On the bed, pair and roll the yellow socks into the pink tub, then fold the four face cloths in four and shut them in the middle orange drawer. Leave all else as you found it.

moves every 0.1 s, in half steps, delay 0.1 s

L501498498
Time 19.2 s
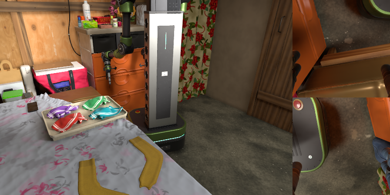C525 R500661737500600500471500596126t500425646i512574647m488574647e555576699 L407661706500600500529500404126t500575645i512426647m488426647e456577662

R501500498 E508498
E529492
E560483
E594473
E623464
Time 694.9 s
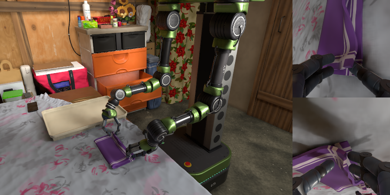C525 R448672504519585451596494528021t500480645i512519646m488519646e526614583 L480671454424563514563567540021t500519646i512482646m488481646e582614488

R516458538 L559466492
R509450531496506495500 L549458485
R504452524495510490500 L538460484
R499464516490520482500 L526466485497498501500
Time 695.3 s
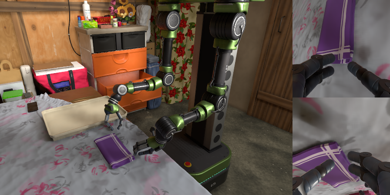C525 R450665510520584450596493526021t500481645i512519646m488518646e530614586 L488666452424563514563567540020t500519646i512482646m488482646e587614491

R496474510485526474500 L517476487
R499484506483532471500 L509482489
R499488506482534468500 L505486491497498501500
R498490503482534468500 L504488493
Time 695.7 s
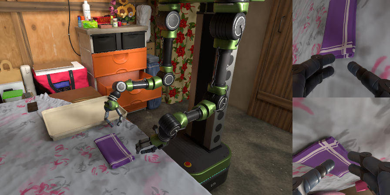C525 R449661511523576439597480511021t500481645i512519646m488518646e530614587 L490662450423563512562568540020t500519646i512482646m488482646e588614492

R498492503482534468500 L504488493497498501500
R498492503482534468500 L505488491496498502500
R500492504482534468500 L505488491
R500492504482534468500 L507488493496498502500
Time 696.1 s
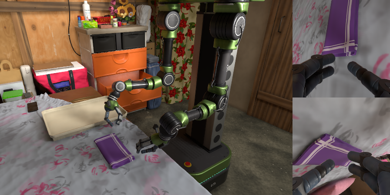C525 R449660511523565428593462496021t500481645i512519646m488518646e531614587 L491661449423563511561569539020t500519646i512482646m488482646e589614492

R500492504482534468500 L507486493
R498490503482534468500 L508486491497498501500
R498490503483534466500 L506486490497498501500
R498490503483534466500 L506486490496498502500
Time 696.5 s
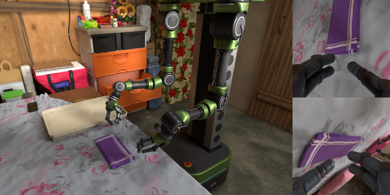C525 R449658511519554418582445483021t500481645i512519646m488518646e532614587 L492659447422562509560570539020t500519646i512482646m488482646e589614493

R499490502485534467500 L505486491
R499490502485534467500 L507486493496496502500
R499488502485534467500 L508486491
R498490503483534466500 L508486491
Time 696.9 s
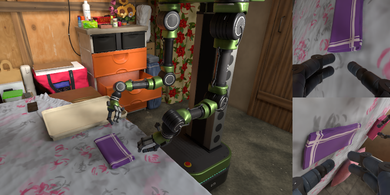C525 R448657511512544411566429474021t500481645i512519646m488518646e533614588 L493657446422562506559571538020t500519646i512482646m488482646e590614493

R499490502483534466500 L506486490497498501500
R499490502483534466500 L506486490497498501500
R499490502485534467500 L506486490496498502500
R499488502485534467500 L508484491496498502500
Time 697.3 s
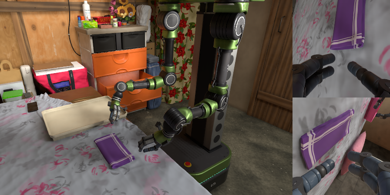C525 R448655511502534406546416470021t500481645i512519646m488518646e535614589 L494654444421561505558572538020t500519646i512482646m488482646e590614493

R497488501485532467500 L508484491496498502500
R497488501486532466500 L506484490
R498490499486532466500 L506486490497498501500
R498490499487534464500 L506484490496496502500
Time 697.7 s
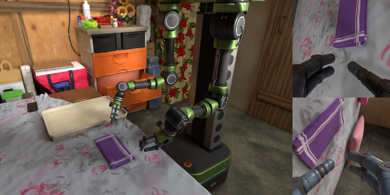C525 R447653511490527404523407471021t500481645i512519646m488518646e537614589 L495652442421561503557573537020t500519646i512482646m488482646e590614494

R500490500486532466500 L506484490
R500492500490522475500
hold
R500498500 L501496498
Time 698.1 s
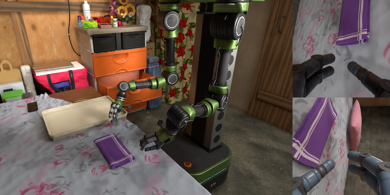C525 R446652511480524405504403475021t500481645i512519646m488518646e539614590 L496650441420560501556574537020t500519646i512482646m488482646e591614494

hold
hold
hold
R500494500497510489500 L504494498497500501500
R500492500492522479500 L506490494497498501500
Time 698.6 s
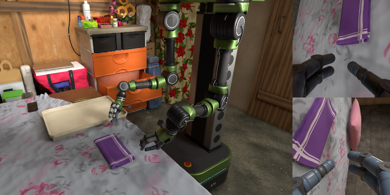C525 R446652511479524405502403475021t500481645i512519646m488518646e538614590 L496650440420560501556574537020t500519646i512482646m488482646e591614494

R498488499489530468500 L508486491
R498488499489532465500 L507484488496496502500
R499488497488532462500 L507484488
R499488497488532462500 L507484488496498502500
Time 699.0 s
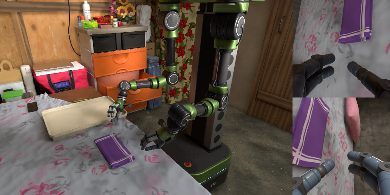C525 R445650511468524408481404482021t500481645i512519646m488518646e540614590 L497648439420560498555575537020t500519646i512482646m488482646e591614495

R499488497488532462500 L509482489496498502500
R497486498490532463500 L509482489494498501500
R497486498490530463500 L509482489494496501500
R498488496491530461500 L507482488
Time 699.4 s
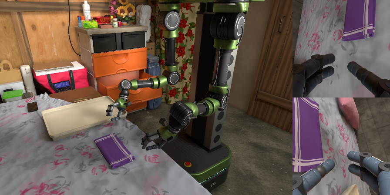C525 R445648510457527414458409493021t500481645i512519646m488518646e541614591 L498645437419559496554577535020t500519646i512482646m488482646e591614495

R496488495491530461500 L507482488497496501500
R496486495492530463500 L508482486496498502500
R496486495492530463500 L508482486496498502500
R496486495492530463500 L510482487496498502500
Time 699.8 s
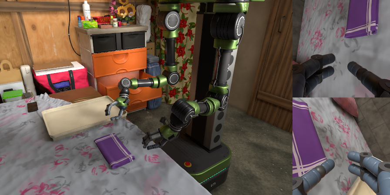C525 R444647510449533421440420505021t500481645i512519646m488518646e540614591 L499642434419558494553578535020t500519646i512482646m488482646e591614495

R496486495494530461500 L509480489496496502500
R494486494494530461500 L507480488496496502500
R494486494496530460500 L507480488496496502500
R493486493496530460500 L508482486494498501500
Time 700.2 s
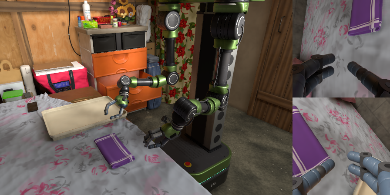C525 R443645509445543429426436519021t500481645i512519646m488518646e538614590 L500639432418557491551579534020t500519646i512482646m488482646e591614495

R493486493496530460500 L508482486494498501500
R493486493496530460500 L510482487494498501500
R493486493499530460500 L510480487496496502500
R490486494499530460500 L510480487496496502500
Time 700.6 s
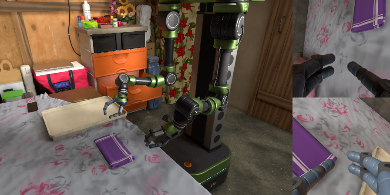C525 R441643508444555438418454533021t500481645i512519646m488518646e534614588 L502637430418556488550580533020t500519646i512482646m488482646e591614495

R490486494499530460500 L508480486496496502500
R490488494499528460500 L508482486
R489488491502528459500 L508482486496498502500
R489488491502528459500 L509482489496498502500
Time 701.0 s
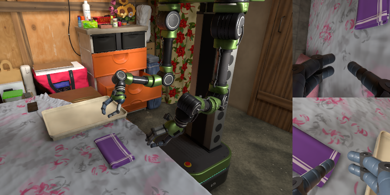C525 R439641507449567447416473547021t500481645i512519646m488518646e528614585 L503634428418555486549581532020t500519646i512482646m488482646e591614495

R489486491505528458500 L507480488494496501500
R489486491505528458500 L509480489
R489488491505526458500 L508480486496496502500
R488490493506526459500 L508482486496498502500
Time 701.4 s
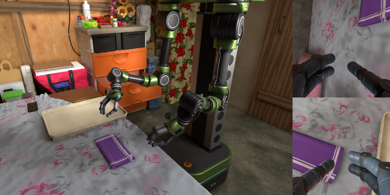C525 R438640505458580456420491560021t500481645i512519646m488518646e521614581 L504631426418554483548582531020t500519646i512482646m488482646e591614495

R486488492507526458500 L507482488496498502500
R486488492509526459500 L507482488496498502500
R486488492512524458500 L509482489496496502500
R488490493512524458500 L509484489
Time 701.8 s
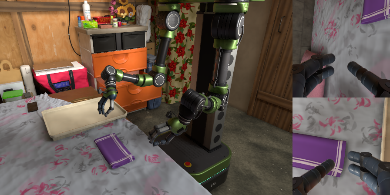C525 R436639504473590466429505570021t500481645i512519646m488518646e512612576 L505628423417553481546584530020t500519646i512482646m488482646e591614494

R488490493511522460500 L508484491496496502500
R490492494511522462500 L506486490
R491492495510518469500 L505488491497498501500
R493494496508514475500 L504490493
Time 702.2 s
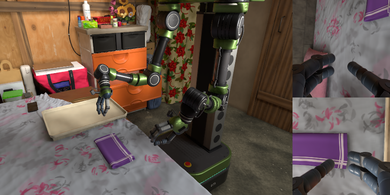C525 R434638503489596474441515579021t500481645i512519646m488518646e503609572 L506626422417552479545584529020t500519646i512482646m488482646e591614494

L504492498497500501500
hold
R500498500499502497500
hold
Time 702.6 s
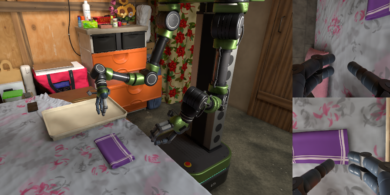C525 R434637503495597477445517582021t500481645i512519646m488518646e501608570 L507625421417551478545585528020t500519646i512482646m488482646e591614494

hold
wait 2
R503508499502500501500t500495500i500505500m500505500
R504518498503500499500t500487500i500512500m500513500
R503530495506500499500i500512500
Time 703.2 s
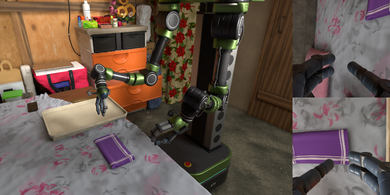C525 R434638502495597477445517582029t500476645i512522646m488522646e501608570 L507625421417551478545585528020t500519646i512482646m488482646e591614494

R504540493507500497500
R504548490509500496500t500497500
R506556490509500496500
R506558490510500495500
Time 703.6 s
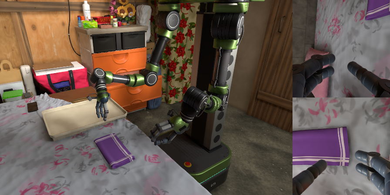C525 R435646501497598481445514582046t500468645i512531646m488531646e500607569 L507625421417551478545585528020t500519646i512482646m488482646e591614494

R506558490509500496500
R506558490509500496500
R504560490511502497500
R506560490512502496500
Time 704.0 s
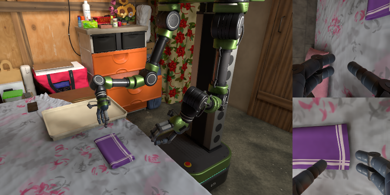C525 R435656499499599487446511583046t500468645i512531646m488531646e499607567 L507625421417551478545585528020t500519646i512482646m488482646e591614494

R506558490512500496500
R506556490509500496500
R504552490508500498500
R504544493507500497500
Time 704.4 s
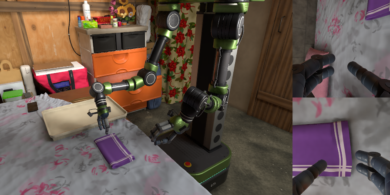C525 R436665498502600493446507584046t500468645i512531646m488531646e497605564 L507625421417551478545585528020t500519646i512482646m488482646e591614494

R503536495506500499500
R504526498
R501524498
R500522500500500500500
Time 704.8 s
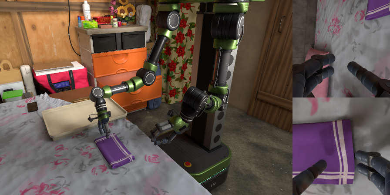C525 R437671497502600496446505584046t500468645i512531646m488531646e496604563 L507625421417551478545585528020t500519646i512482646m488482646e591614494

R502522501
R502520501
R502520501
R502514501
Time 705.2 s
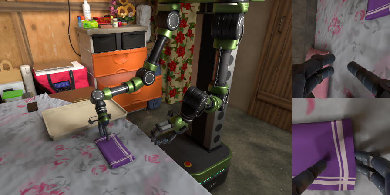C525 R437675497503600496446505584046t500468645i512531646m488531646e496604562 L507625421417551478545585528020t500519646i512482646m488482646e591614494

hold
hold
hold
R500502500
R500504500
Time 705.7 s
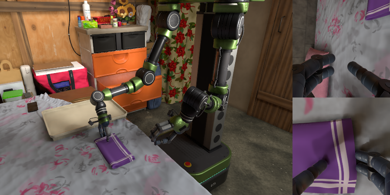C525 R437675497503600496446505584046t500468645i512531646m488531646e496604562 L507625421417551478545585528020t500519646i512482646m488482646e591614494

R500504500
R502504501
hold
R502506501t500499501
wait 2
Rt500498501
hold
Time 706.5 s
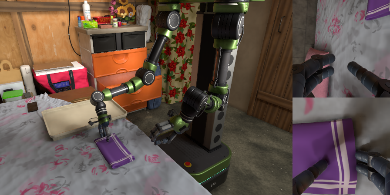C525 R437676497503600495446506584045t500469645i512531646m488531646e495604562 L507625421417551478545585528020t500519646i512482646m488482646e591614494

hold
Rt500505500i500495500m500496500
R503504499501502498500
R504506498499502497500
Rt500499500i500495500m500496500
R503506499497500498500t500499500i500495500m500496500
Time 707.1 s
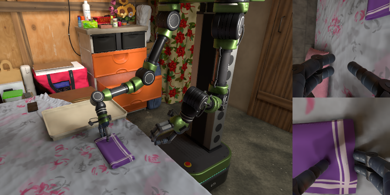C525 R437676496504600494447507584039t500472645i512527646m488528646e495603562 L507625421417551478545585528020t500519646i512482646m488482646e591614494

R504504498497500498500m500496500
R505504496495500497500i500496500m500496500
R506506494495500497500i500496500m500496500 L500500500
R506506494495500497500i500496500
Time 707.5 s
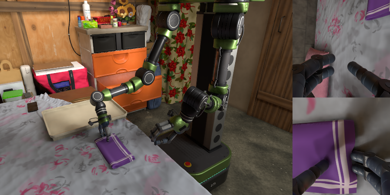C525 R437676496505600492447510584034t500472645i512523646m488524646e495603563 L507625421417551478545585528020t500519646i512482646m488482646e591614494

R506504494495500497500m500496501
R506504494495500497500i500501501
R506506494493500496500m500496501
R506506494m500496500
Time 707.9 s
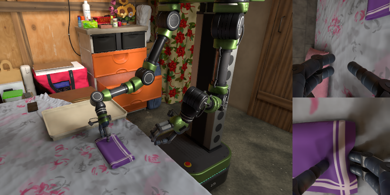C525 R438676495507599489447512584032t500472645i512521646m488520646e495603563 L507625421417551478545585528020t500519646i512482646m488482646e591614494

R506506494493500496500m500495500
R506506494m500495500
R506506494494500494500m500495500
R508506495494500494500i500501500m500495500
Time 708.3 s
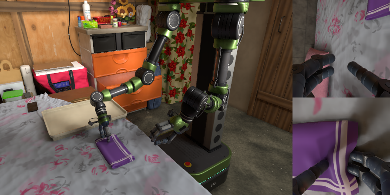C525 R438676494508599487447516584031t500471645i512523646m488515647e494603563 L507625421417551478545585528020t500519646i512482646m488482646e591614494

R508506495494500494500m500495500
Ri500501501m500495500
Ri500502501m500495500
R503504499497498498500m500495500
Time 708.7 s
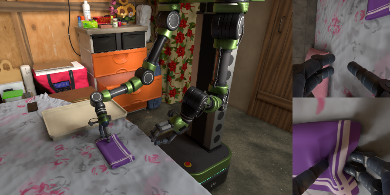C525 R439676494510598484448519583029t500471645i512523645m488510647e494603563 L507625421417551478545585528020t500519646i512482646m488482646e591614494

Rm500495500
R503506499i500502501m500494500
Rm500494499
Rt500501500m500499499
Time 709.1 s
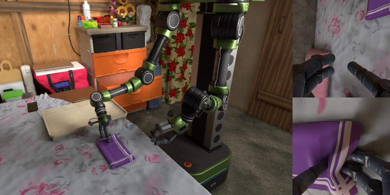C525 R439676494510598483448520583027t500470645i512524645m488505647e494603563 L507625421417551478545585528020t500519646i512482646m488482646e591614494

Rt500511497i500494500m500492496
Rt500522493i500486497m500486492
Rt500528488i500480494m500480488
Rt500524490i500482494m500481489
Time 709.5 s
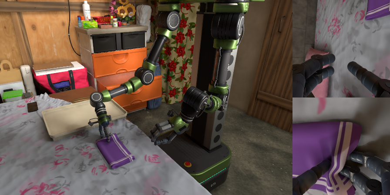C525 R439676493511598483448520583011t500480643i512516644m488501645e494603563 L507625421417551478545585528020t500519646i512482646m488482646e591614494

R502498501i500488496m500480489
Rm500479490
Rt500520491
Rt500521491i500493498m500478489
hold
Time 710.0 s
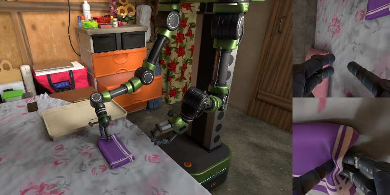C525 R439676493511598483447520583004t500482643i512507642m488500646e494603563 L507625421417551478545585528020t500519646i512482646m488482646e591614494

R503498499i500493497
Rt500522490i500492497
hold
R500498500
R500496500t500523490
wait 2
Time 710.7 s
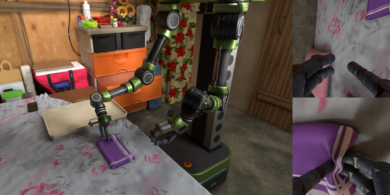C525 R439676493511598483447520583004t500482643i512506642m488501646e494603563 L507625421417551478545585528020t500519646i512482646m488482646e591614494

hold
Ri500492496
Rt500523489
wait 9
R503492499
R505484496497502501500
R507472493
R509464489494500501500
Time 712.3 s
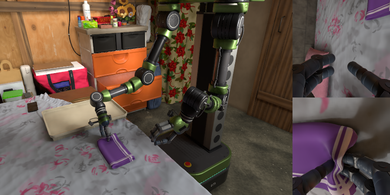C525 R439674493511598483448521583004t500483643i512506642m488501646e495604563 L507625421417551478545585528020t500519646i512482646m488482646e591614494

R510458483493500500500
R514456481492500502500
R516454477495500504500
R517454475499500506500
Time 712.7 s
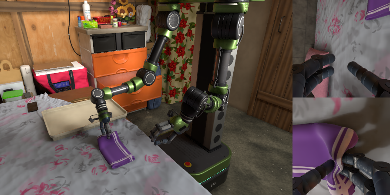C525 R441667490510597479448523582004t500483643i512506642m488501646e497605564 L507625421417551478545585528020t500519646i512482646m488482646e591614494

R518454474503500507500
R519458472503502507500
R523462467505502508500
R525466464505502510500
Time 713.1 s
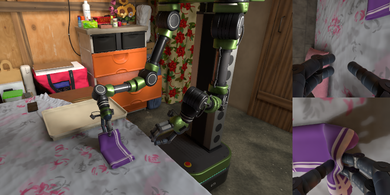C525 R444660485506598481447519583004t500483643i512506642m488501646e500606563 L507625421417551478545585528020t500519646i512482646m488482646e591614494

R525472459509500512500
R526476457510500513500
R528482454513502513500
R529486457512502512500
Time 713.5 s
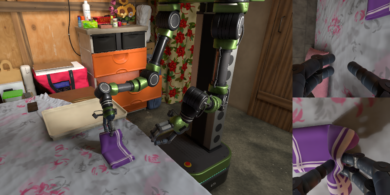C525 R448657478499599486446511584004t500483643i512506642m488501646e502606560 L507625421417551478545585528020t500519646i512482646m488482646e591614494

R522490469508502510500
R513494482
hold
hold
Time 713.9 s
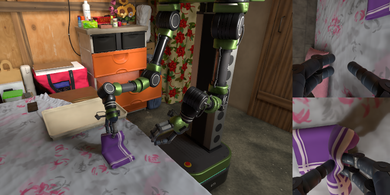C525 R451656474494599490447505584004t500483643i512506642m488501647e504605558 L507625421417551478545585528020t500519646i512482646m488482646e591614494

hold
hold
R510502487506500506500
R518506474513502513500
R526512462518502516500m500477487
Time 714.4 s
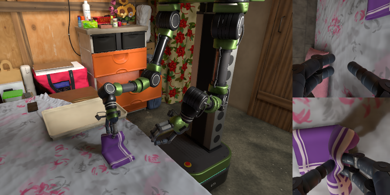C525 R452656473492599493447502585004t500483643i512506642m488501647e504605556 L507625421417551478545585528020t500519646i512482646m488482646e591614494

R528518458520502517500i500491496
R527526460520504517500
R526530462521504520500
R525532464522504518500
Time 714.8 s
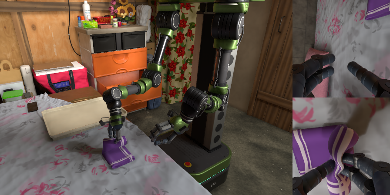C525 R456660466482598505449487585004t500484643i512507642m488502647e506603550 L507625421417551478545585528020t500519646i512482646m488482646e591614494

R525532464520502517500
R523534467519502514500
R521534470518502513500
R516528477517504510500
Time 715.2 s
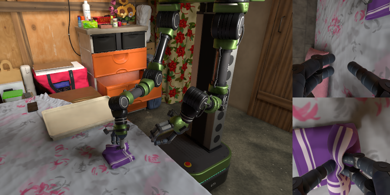C525 R459666461474595516452473583003t500484643i512507643m488502647e507599542 L507625421417551478545585528020t500519646i512482646m488482646e591614494

R513522482512502507500
R506512490507502504500
hold
hold
